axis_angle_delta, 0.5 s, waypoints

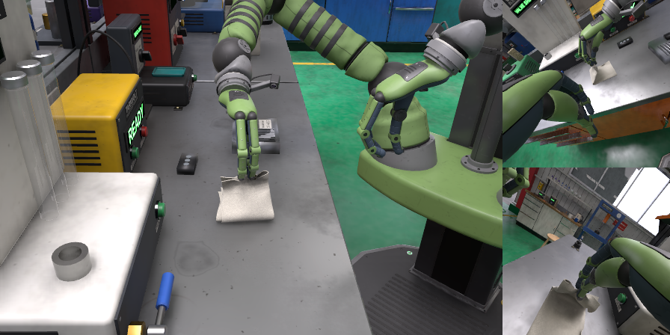R 628 -208 84, 31 36 -88, 58 66 48, 0, tips 14 31 146, 24 44 144, 6 44 144. L 464 -27 145, 0 0 -100, -84 55 0, 22, tips 15 -22 147, 23 -59 144, 6 -59 144. Camera 1117 272 503, -62 -59 -51, -70 72 2

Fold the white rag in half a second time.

right position: -2.9 -3.6 -3.0; rotation: 0.75 -0.66 -0.01 11.5; gripper: 0.0; thumb: 0.1 1.3 -0.1; index: -0.3 -0.7 -0.4; middle: 0.0 -0.5 -0.3
left position: 0.0 0.0 0.0; thumb: 0.0 0.0 0.0; index: 0.0 0.0 0.0; middle: 0.0 0.0 0.0
